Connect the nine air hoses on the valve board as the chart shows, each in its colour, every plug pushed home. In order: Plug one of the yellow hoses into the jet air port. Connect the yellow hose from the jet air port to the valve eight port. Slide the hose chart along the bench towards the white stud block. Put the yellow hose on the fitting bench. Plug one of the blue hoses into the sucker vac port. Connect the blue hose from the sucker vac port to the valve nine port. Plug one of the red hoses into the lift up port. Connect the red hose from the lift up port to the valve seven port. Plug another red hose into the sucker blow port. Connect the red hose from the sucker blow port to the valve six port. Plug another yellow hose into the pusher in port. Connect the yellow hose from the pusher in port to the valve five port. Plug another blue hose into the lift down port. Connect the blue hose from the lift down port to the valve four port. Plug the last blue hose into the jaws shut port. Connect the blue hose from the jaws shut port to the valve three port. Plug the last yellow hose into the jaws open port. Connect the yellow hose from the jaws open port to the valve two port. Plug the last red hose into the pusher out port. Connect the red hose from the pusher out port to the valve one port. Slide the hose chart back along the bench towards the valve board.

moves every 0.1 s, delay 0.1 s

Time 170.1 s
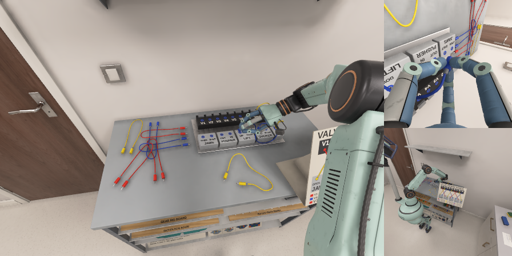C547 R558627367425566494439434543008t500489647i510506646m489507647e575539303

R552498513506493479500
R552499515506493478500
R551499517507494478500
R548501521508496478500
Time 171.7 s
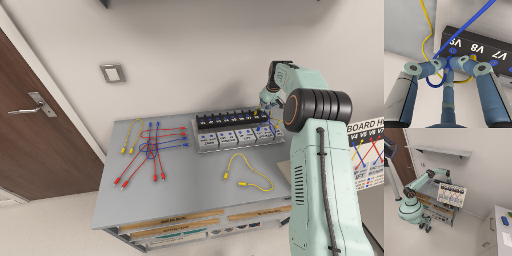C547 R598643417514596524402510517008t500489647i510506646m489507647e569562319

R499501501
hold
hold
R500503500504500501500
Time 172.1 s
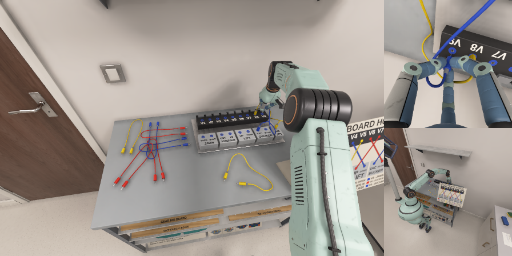C547 R597643417514596524402510517009t500488647i510506646m489507646e569562319

R501506499507501501500
R501505498505501501500
R500504499
R500504501
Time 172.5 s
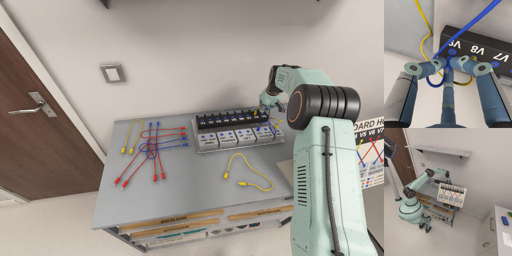C547 R597644417513594530402508518009t500488647i510506646m489507646e569558318

R500504501
R500504500
R500505500t500510495i489494494m511492494
Rt500511495i488493493m512492493
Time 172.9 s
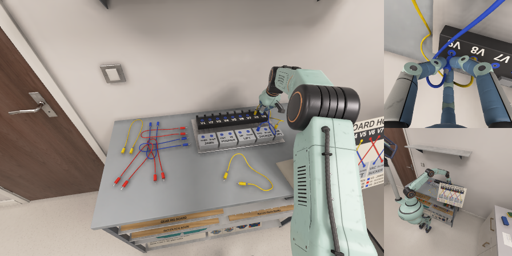C547 R597645417513594530402508518009t500488647i510506646m489508646e569559318

Rt500512494i487493492m514491492
hold
hold
Rt500518490i480489487m521487486
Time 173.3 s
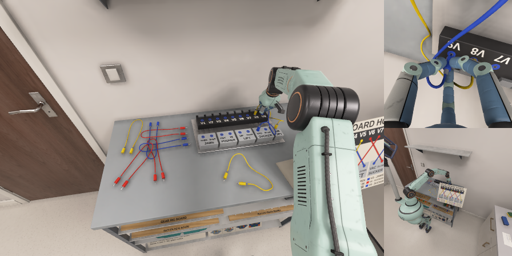C547 R597646417513594530402508518008t500489647i510505646m489508647e569559318

R500503500t500523486i474485480m527483479
R500506500t500524485i473485479m527483478
R500509500
R500511501
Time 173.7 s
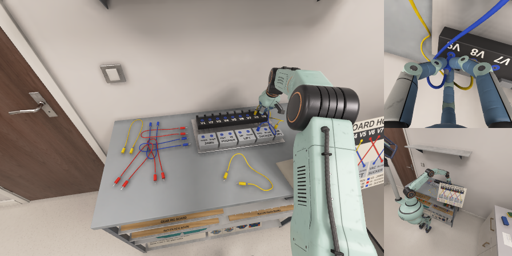C547 R597647417513594530402508518007t500489646i509505645m490508646e569559318

R500511501
R500513501
R500515501
R500515502495500502500
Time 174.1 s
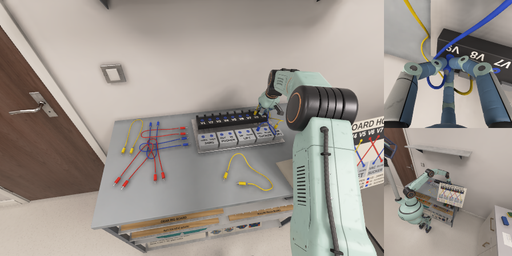C547 R598648417513594531402508518007t500489646i509505645m490508646e570560319

R500510503492500503500
R500506502494500503500
R500502501
R500501501
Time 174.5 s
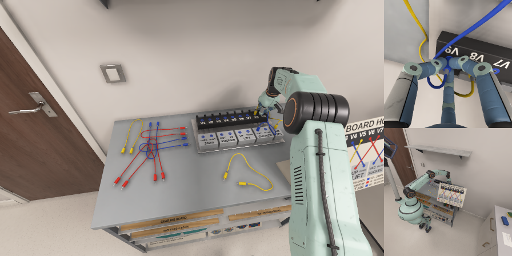C547 R598649417510597524402506518006t500489646i509505645m490508646e571565321

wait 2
Rt500519488i477487483m523485483
R499501501t500503495i493496493m507494493
Rt500485500i512507500m488505500
R500499500t500479500i519512501m481509501
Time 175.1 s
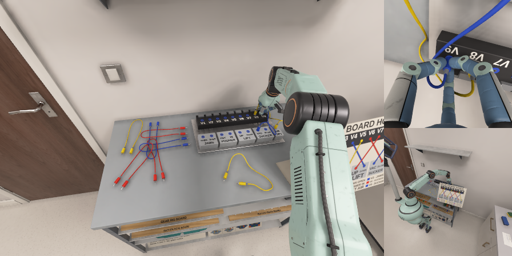C547 R597649417510597524402506518008t500487646i510505645m490507645e571565321

R500494500t500477501i521514502m479511502
R500489500t500486501i513508502m487507502
R500482500t500493501i505503501
R500475498499500500500m499500500
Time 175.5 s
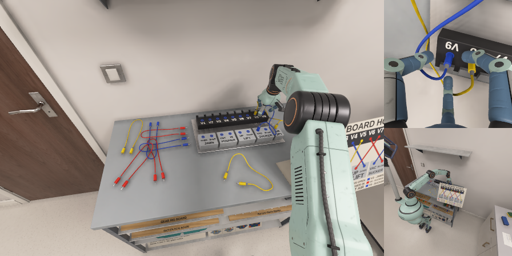C547 R597646417510597524402506518052t500465646i529517646m471517647e571564320

R499467491495500502500i499499500
R497461484491500504500m501500500
R496458481489500504500t500502500
R496461481489499504500t500503500
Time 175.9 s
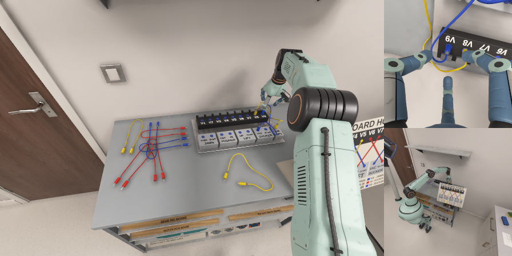C547 R596630412507599516402504518053t500464647i529516647m471517647e571561319

R497476488493499503500
hold
R499500499
hold
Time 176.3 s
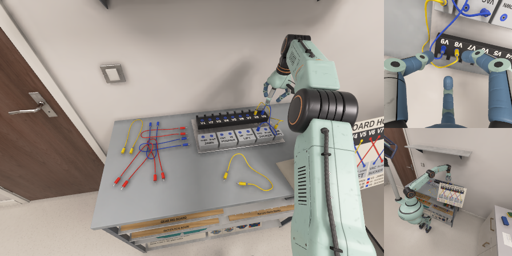C547 R595622408503600508401502517050t500467647i529516647m472517647e572562319

R496500498t500507500i495497500m505497500
R480502491499501501500t500502499i498499499m502498499
R461503483499502501500t500508497i491495497m509494497
R452504477499503501500t500506500i496498500m504497500
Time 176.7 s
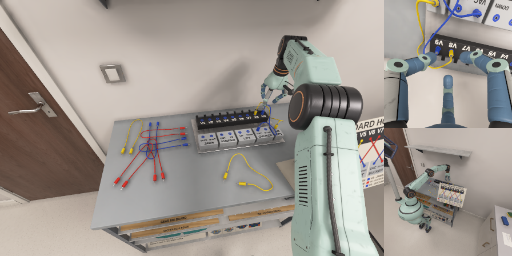C547 R589623405503600507402501518043t500471647i526515646m474515646e569558317

R451504476499503501500t500503501
R452504477499502501500t500502502i499500502m501499502
R452504478499502501500t500503501i497498501m503499501
R451504478499503501500t500505498i495497498m505497498
